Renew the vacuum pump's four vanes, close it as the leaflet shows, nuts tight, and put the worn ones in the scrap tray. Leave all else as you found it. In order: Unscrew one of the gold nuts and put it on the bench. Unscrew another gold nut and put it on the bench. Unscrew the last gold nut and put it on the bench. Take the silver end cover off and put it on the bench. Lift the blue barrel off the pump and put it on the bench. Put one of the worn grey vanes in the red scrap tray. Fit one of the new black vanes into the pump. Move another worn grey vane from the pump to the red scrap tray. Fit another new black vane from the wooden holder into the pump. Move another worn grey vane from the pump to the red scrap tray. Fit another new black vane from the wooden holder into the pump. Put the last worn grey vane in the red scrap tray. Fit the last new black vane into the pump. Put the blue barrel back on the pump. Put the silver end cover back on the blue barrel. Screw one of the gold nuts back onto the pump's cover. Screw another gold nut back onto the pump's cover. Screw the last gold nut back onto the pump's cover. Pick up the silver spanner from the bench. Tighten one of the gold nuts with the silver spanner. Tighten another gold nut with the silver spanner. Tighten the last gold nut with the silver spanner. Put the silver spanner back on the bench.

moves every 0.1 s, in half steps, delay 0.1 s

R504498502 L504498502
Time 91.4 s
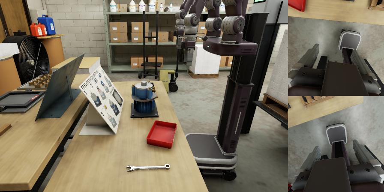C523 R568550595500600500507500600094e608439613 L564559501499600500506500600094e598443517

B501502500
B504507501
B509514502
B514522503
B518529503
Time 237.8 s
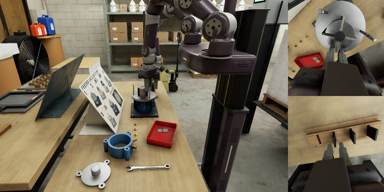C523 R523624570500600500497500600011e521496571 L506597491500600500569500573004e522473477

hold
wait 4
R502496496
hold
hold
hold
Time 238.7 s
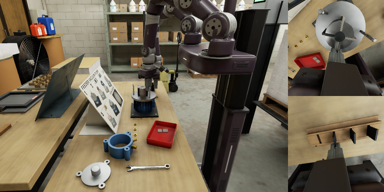C523 R523623570500600500497500600003e521496571 L506597491500600500569500573003e522473477

R503480499 L503470499
R502460496 L503442499
R500448482500506500500 L504432497
R497442467500512500500 L501432498
R491434446499516502500 L501432498
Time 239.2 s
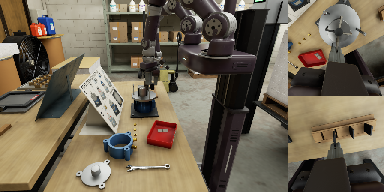C523 R523615568500600501500499600003e522489569 L506585491500600500569500573003e525464474

R489428429499522502500 L503438490498502499500
R488426422498526499500 L513462453495512493500
R486426421498524499500 L521486414490524484500
R486426421497524501500 L523502397490530479500
R486424421497526501500 L523512397491530478500
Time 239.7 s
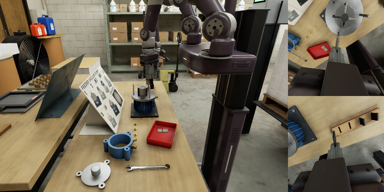C523 R519595549500600501521499598003e519470550 L509574479507600496577497564003e528454466

R488424422498526499500e514428424 L525530407494530477500e480508483
R488428422498524499500e512432428 L525548416497530474500e446546475
R484442416496524500500e520448425 L522562421501530471500e434560471
R480456407496526500500e532464424 L521568423505528473500
R479472400497526501500e534482423 L521568423511528474500
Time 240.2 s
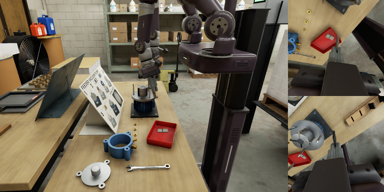C523 R515578527500600501544499590003e522452528 L514586456529595489589477540003e515463456

R479484395500526500500 L522566426515528474500
R481494392500526500500 L524568427520526474500
R484500391498524499500 L523568429523524473500
R485508401497522501500 L520568429528522476500
R488514418497518501500 L519564436531520480500
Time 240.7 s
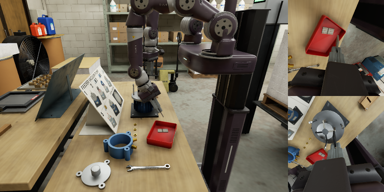C523 R509576497500600502565499576003e527451504 L520607434553585498585448508003e498489435

R495524453496510500500 L515540461520512488500
R499528484
R502520501 L504500502499502502500
hold
hold
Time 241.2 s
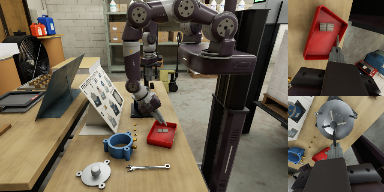C523 R508581491500600500568500573003e524456499 L521612428557582502582443499003e497496428

hold
R502502501 L500518500
R502504501 L499534502500502500500
R501506503500502500500 L499540502
R501506503 L499540502
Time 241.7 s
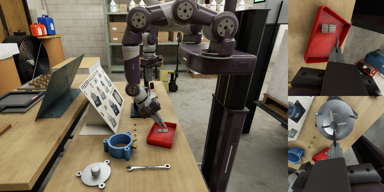C523 R507582491500600500569500573003e523457499 L521617428558582501582442498003e496500428

R502506501 L499534502
R502508501 L502524501502500501500
R502508501 L502512501
R502508501
hold
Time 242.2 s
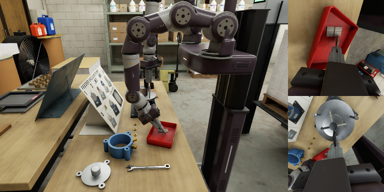C523 R507584491500600500569500572003e522458498 L521624429557582502582443498003e496509428

R502500501
hold
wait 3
R502500501 L501498503
hold
hold
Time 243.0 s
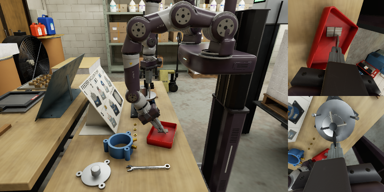C523 R507585491500600500569500572003e521459498 L521624429557582502582443498003e496508428

hold
L504498502500500500511
hold
hold
hold
R502504501 L496484500
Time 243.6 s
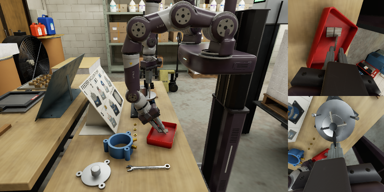C523 R507585491500600500569500572003e521459498 L521624429557582502582443498014e496508428

R502516501 L489456499
R501528503 L485438499499500502500
R501532503 L484434501
R502532501 L486438502501500507500
R502534501e492534494 L490446502500500518500e505462498
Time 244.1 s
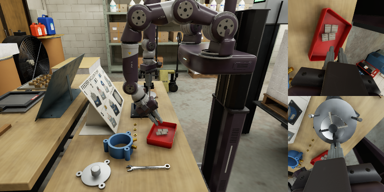C523 R507590491500600500569500572003e518464497 L517613429556583502583444498014e497497428

R502528501e495530497 L497462501499500520500e510444503
R501518503e496520498 Le504472502
R501508503 L500494500
R500506504 L500500500
hold
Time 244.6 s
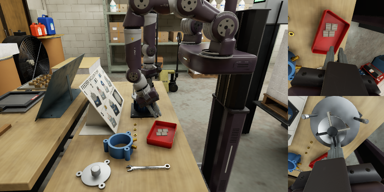C523 R507596491500600500569500572003e517470496 L516605429547588502589453498014e499485428

hold
L501498503
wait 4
L499498502
hold
L499500502
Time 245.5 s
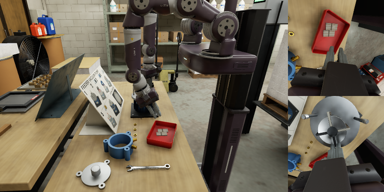C523 R507596491500600500569500572003e517470496 L516605429547588502588453498014e499485428

hold
L501498503
L501498503
R501502503
R502500501500500500511
hold
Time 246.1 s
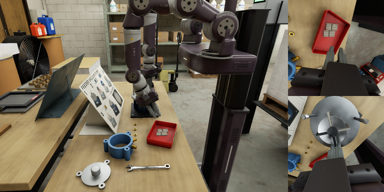C523 R507596491500600500569500572003e517470496 L516605429547588502588453498014e499486429

hold
hold
R504494502
R503476504
R501456503e527464514 Le498502499
